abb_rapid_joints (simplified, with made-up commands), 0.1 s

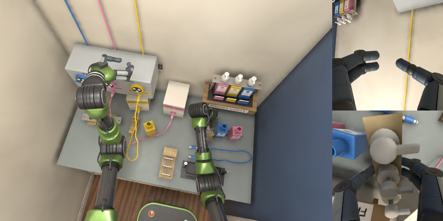R joints -17 43 66 -40 -99 -108, 706 -102 960, 0 0 -100, -42 91 0, 44, tips 0 -30 145, 12 31 146, -12 31 146. L joints 12 61 112 -2 -104 -109, 706 280 1440, 77 -43 -47, 48 88 0, 29, tips 0 23 129, 12 -22 130, -12 -23 130. Torso joints 616. Base. Camera 249 28 2173, 37 8 -93, 19 -98 -1
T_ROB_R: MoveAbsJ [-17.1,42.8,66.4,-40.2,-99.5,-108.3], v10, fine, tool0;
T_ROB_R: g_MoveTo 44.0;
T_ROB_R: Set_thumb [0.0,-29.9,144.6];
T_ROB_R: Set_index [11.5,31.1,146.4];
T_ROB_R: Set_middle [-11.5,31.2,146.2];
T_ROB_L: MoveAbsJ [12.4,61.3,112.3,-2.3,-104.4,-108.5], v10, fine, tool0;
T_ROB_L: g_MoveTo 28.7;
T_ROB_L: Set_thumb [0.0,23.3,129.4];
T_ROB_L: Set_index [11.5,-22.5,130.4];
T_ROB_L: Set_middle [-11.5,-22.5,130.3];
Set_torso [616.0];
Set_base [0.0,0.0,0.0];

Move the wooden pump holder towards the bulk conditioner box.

T_ROB_R: MoveAbsJ [-17.1,42.9,66.5,-40.2,-99.7,-108.4], v30, fine, tool0;
T_ROB_R: g_MoveTo 29.5;
T_ROB_R: Set_thumb [0.0,-6.8,137.0];
T_ROB_R: Set_index [11.5,12.1,141.4];
T_ROB_R: Set_middle [-11.5,12.2,141.3];
T_ROB_L: g_MoveTo 28.6;
T_ROB_L: Set_thumb [0.0,23.6,129.3];
T_ROB_L: Set_index [11.5,-22.7,130.3];
T_ROB_L: Set_middle [-11.5,-22.4,130.4];
Set_base [0.0,-0.1,0.0];
